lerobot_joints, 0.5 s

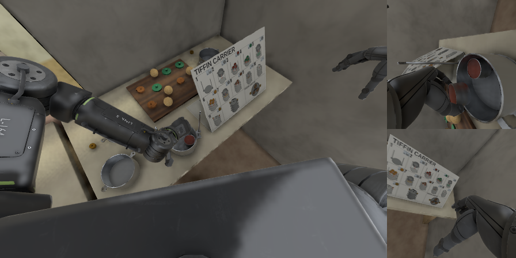R joints -66 63 94 126 91 -81 10, 322 -467 336, 0 0 -100, 100 0 0, 81, tips 13 -11 103, 18 89 104, 3 90 105, -11 90 102, -24 88 86. L joints 89 18 -131 130 3 -70 60, 393 -2 93, 60 19 -78, -30 95 0, 29, tips 13 -10 105, 13 -67 105, 5 -37 54, -9 -35 48, -18 -34 44. Torso joints 762. Base. Camera 115 -13 612, 45 -8 -89, -17 -98 0
{"right_j1.pos": -65.7, "right_j2.pos": 62.9, "right_j3.pos": 94.3, "right_j4.pos": 126.4, "right_j5.pos": 90.5, "right_j6.pos": -81.0, "right_j7.pos": 9.5, "right_grip.pos": 100, "right_thumb_x.pos": 12.6, "right_thumb_y.pos": -10.5, "right_thumb_z.pos": 103.2, "right_index_x.pos": 17.8, "right_index_y.pos": 89.0, "right_index_z.pos": 104.3, "right_middle_x.pos": 3.3, "right_middle_y.pos": 89.6, "right_middle_z.pos": 105.3, "right_ring_x.pos": -10.6, "right_ring_y.pos": 89.9, "right_ring_z.pos": 102.2, "right_little_x.pos": -23.7, "right_little_y.pos": 87.8, "right_little_z.pos": 85.8, "left_j1.pos": 88.9, "left_j2.pos": 18.4, "left_j3.pos": -131.3, "left_j4.pos": 129.9, "left_j5.pos": 2.9, "left_j6.pos": -70.1, "left_j7.pos": 59.6, "left_grip.pos": 36, "left_thumb_x.pos": 12.6, "left_thumb_y.pos": -10.0, "left_thumb_z.pos": 104.6, "left_index_x.pos": 13.0, "left_index_y.pos": -66.8, "left_index_z.pos": 105.2, "left_middle_x.pos": 5.1, "left_middle_y.pos": -36.8, "left_middle_z.pos": 54.4, "left_ring_x.pos": -8.5, "left_ring_y.pos": -35.0, "left_ring_z.pos": 48.5, "left_little_x.pos": -18.0, "left_little_y.pos": -34.2, "left_little_z.pos": 44.3, "t1.pos": 761.9, "forward.pos": 0.0, "left.pos": 0.0, "turn_left.pos": 0.0}

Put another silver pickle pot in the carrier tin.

{"right_j1.pos": -65.7, "right_j2.pos": 62.9, "right_j3.pos": 94.2, "right_j4.pos": 126.4, "right_j5.pos": 90.5, "right_j6.pos": -80.9, "right_j7.pos": 9.5, "right_grip.pos": 100, "right_thumb_x.pos": 12.6, "right_thumb_y.pos": -10.5, "right_thumb_z.pos": 103.2, "right_index_x.pos": 17.8, "right_index_y.pos": 89.0, "right_index_z.pos": 104.3, "right_middle_x.pos": 3.3, "right_middle_y.pos": 89.6, "right_middle_z.pos": 105.3, "right_ring_x.pos": -10.6, "right_ring_y.pos": 89.9, "right_ring_z.pos": 102.2, "right_little_x.pos": -23.7, "right_little_y.pos": 87.8, "right_little_z.pos": 85.8, "left_j1.pos": 75.7, "left_j2.pos": 21.7, "left_j3.pos": -128.0, "left_j4.pos": 122.3, "left_j5.pos": -5.1, "left_j6.pos": -67.8, "left_j7.pos": 53.3, "left_grip.pos": 18, "left_thumb_x.pos": 13.5, "left_thumb_y.pos": -18.0, "left_thumb_z.pos": 103.4, "left_index_x.pos": 13.6, "left_index_y.pos": -58.9, "left_index_z.pos": 104.5, "left_middle_x.pos": 5.1, "left_middle_y.pos": -36.8, "left_middle_z.pos": 54.4, "left_ring_x.pos": -8.3, "left_ring_y.pos": -34.8, "left_ring_z.pos": 48.8, "left_little_x.pos": -17.4, "left_little_y.pos": -33.6, "left_little_z.pos": 44.5, "t1.pos": 762.0, "forward.pos": 0.0, "left.pos": 0.0, "turn_left.pos": 0.0}
